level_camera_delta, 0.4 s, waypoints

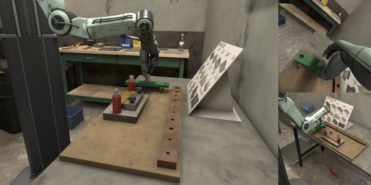R 42 200 908, 0 100 0, 32 0 95, 62, tips 19 16 149, 31 96 150, 8 97 150, -14 49 80. Base. Camera 321, 0 33 94, 100 -2 0

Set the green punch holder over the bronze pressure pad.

R506540509499489499501t500500500i500499500m500500500r500499499 B500500500
